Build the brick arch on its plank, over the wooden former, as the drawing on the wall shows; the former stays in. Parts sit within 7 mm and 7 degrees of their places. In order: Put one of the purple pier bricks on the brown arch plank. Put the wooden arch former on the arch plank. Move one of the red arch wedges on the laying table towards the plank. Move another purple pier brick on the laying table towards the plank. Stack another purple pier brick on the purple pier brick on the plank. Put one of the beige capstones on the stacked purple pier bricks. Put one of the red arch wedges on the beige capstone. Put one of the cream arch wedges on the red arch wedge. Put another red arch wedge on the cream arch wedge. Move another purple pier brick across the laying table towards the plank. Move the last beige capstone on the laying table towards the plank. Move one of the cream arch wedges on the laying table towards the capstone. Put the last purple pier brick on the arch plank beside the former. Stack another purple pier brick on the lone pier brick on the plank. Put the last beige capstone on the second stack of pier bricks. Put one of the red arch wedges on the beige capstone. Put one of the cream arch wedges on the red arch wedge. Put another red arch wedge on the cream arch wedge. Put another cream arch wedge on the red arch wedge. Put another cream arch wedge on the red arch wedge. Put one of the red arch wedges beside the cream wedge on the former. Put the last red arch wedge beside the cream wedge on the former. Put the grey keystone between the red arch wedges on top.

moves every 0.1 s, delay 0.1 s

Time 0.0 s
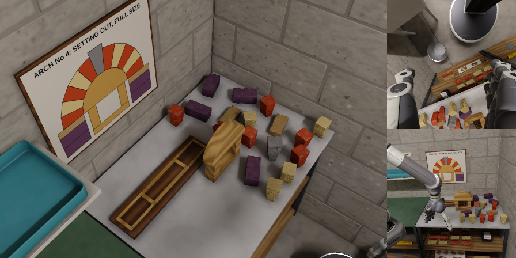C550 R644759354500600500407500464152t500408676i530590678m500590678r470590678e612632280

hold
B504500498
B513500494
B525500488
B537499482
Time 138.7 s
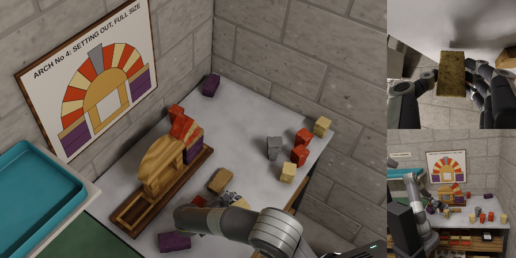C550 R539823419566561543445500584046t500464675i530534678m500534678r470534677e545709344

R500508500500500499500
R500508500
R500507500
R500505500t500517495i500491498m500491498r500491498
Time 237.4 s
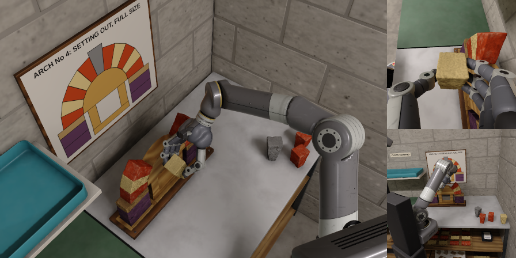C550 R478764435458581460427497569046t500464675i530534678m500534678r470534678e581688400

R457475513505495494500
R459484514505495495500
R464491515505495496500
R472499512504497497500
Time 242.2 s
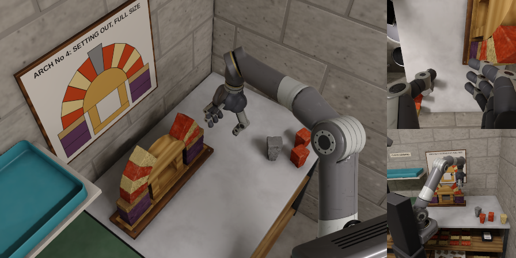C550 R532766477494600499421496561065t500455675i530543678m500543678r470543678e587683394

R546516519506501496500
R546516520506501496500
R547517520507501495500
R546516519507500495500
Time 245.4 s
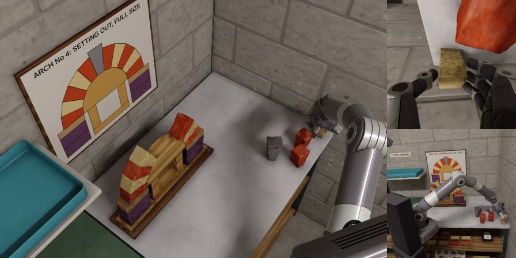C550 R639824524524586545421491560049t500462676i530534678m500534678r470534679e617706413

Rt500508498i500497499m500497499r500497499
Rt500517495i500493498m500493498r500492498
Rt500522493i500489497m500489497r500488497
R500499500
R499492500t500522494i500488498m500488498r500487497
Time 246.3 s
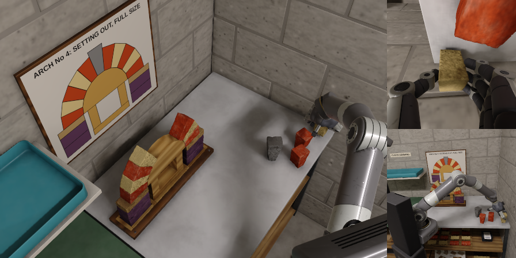C550 R637815524523586544421491560047t500464675i530534678m500534678r470534678e617702409

R488473496498500501500
R492484498
hold
R500500500
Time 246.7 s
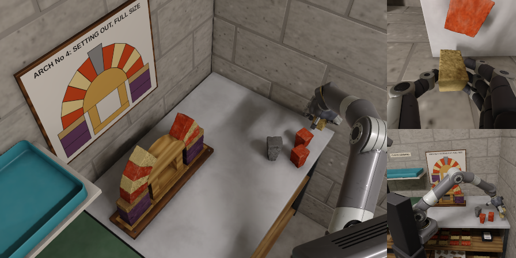C550 R634807523523587543421491560047t500464675i530534678m500534678r470534678e616699407

hold
R498497499499500501500
R490489496
R481480493499500501500
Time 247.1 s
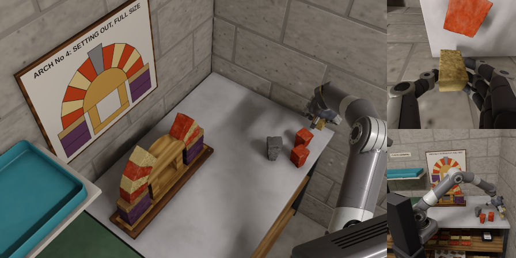C550 R633807523522588542421491560047t500464675i530534678m500534678r470534678e616698406

R470472489498499501500
R464468487497500502500e490483486
R460469485496500503500
R458471484496499503500
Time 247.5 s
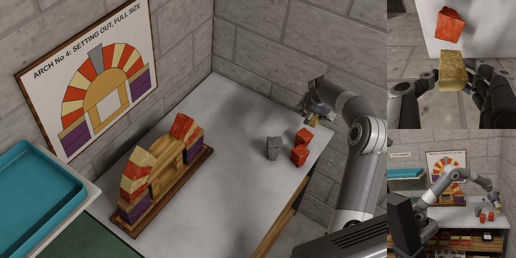C550 R620795518520590539421491560047t500464675i530534678m500534678r470534678e611690400

R455473483496499502500
R454474482495500503500
R453476482495500503500
R454477482496499503500
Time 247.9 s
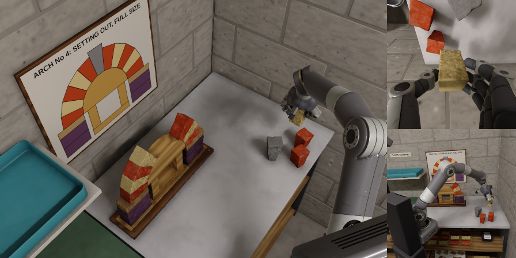C550 R600784510516593534421491560047t500464675i530534678m500534678r470534678e604684395

R453478481496499503500
R454479481495500503500
R454479482495500503500
R453480482496499503500e490497496
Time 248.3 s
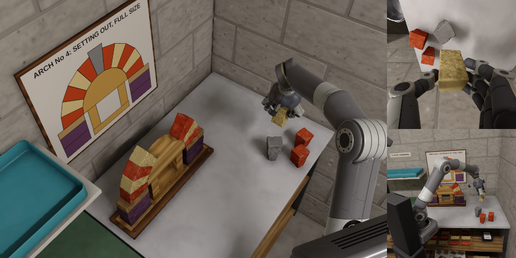C550 R577774501511596527420492560047t500464675i530534678m500534678r470534678e597681391

R452479482496499504500e490497497
R454479482495500504500e488498498
R453480482495500503500
R453481482496499503500
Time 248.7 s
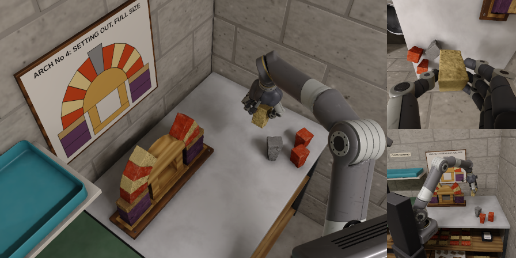C550 R555765493506598521420492560047t500464675i530534678m500534678r470534678e592680390

R453480482496499503500
R454480482496500503500
R453481483496500504500
R452482483496499504500
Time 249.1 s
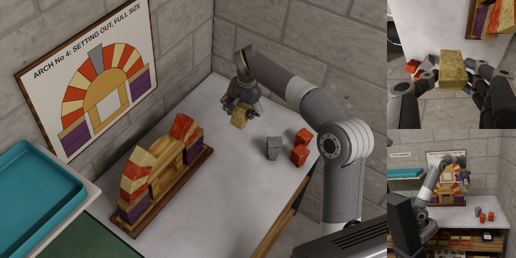C550 R534757485501599516420491560047t500464675i530534678m500534678r470534678e585680390

R452482483496499503500
R452483484496499503500
R451485486496499504500
R450488489496500504500
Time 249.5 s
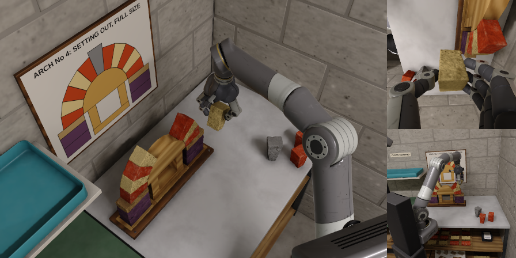C550 R515750479497599510420491559047t500464675i530534678m500534678r470534678e576684393

R448492493496500504500e474520519
R448498497496500504500e471525521
R454507503497500504500e469528519
R461515506498500503500
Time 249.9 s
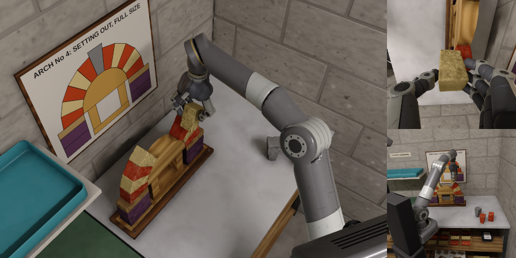C550 R492748476491600504421491560046t500464675i530534678m500534678r470534678e562694402

R476519505499500502500
R489518503500500502500
R498509501
hold
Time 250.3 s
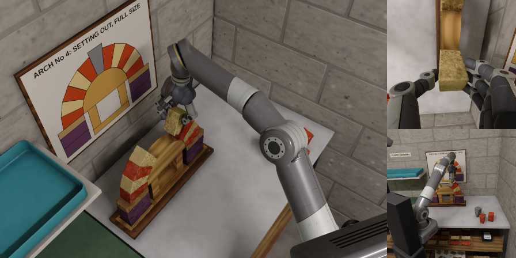C550 R483757478489599503421490560046t500464675i530534678m500534678r470534678e558700405

R500499500
hold
R501500500
R501505500t500521494i500487497m500488497
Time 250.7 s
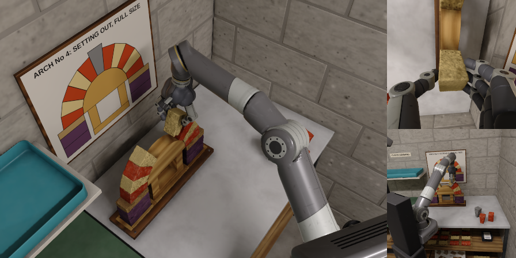C550 R483757478489599503421489560046t500464675i530534678m500534678r470534678e558700405

R500511500
R500512500
R501509500500500501500
R502506500
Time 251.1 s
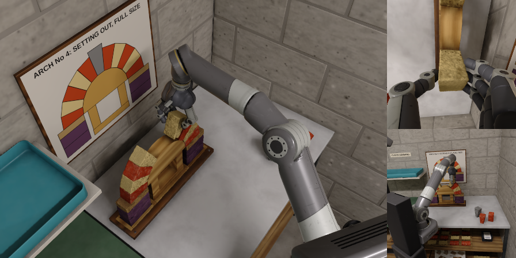C550 R482762478488599503421489560046t500464675i530534678m500534678r470534678e560700405

R501504500500500500500t500516496i500491498m500491498r500491498
R500503500t500506499i500497500m500497500r500497500
Rt500499500i500501500m500501500r500501500
Rt500498500i500502500m500502500r500502500
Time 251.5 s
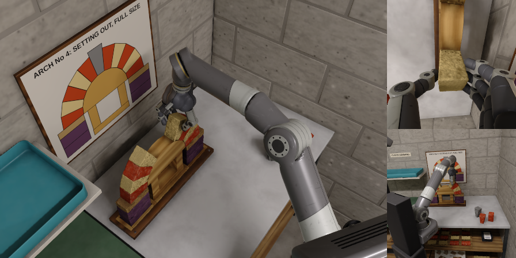C550 R483764479488599503421489560049t500463676i530535678m500535678r470535678e560700406

Rt500497500i500503500m500503500r500503500
Rt500496500i500504500m500504500r500504500
Rt500493500i500507500m500507500r500507500
hold
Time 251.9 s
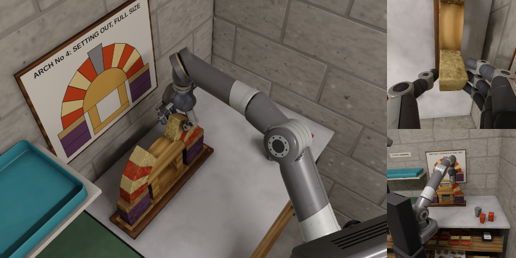C550 R483764478488599503421489560058t500459676i530539678m500539678r470539678e560700406

hold
Rr500502500
R500497500
R500490500
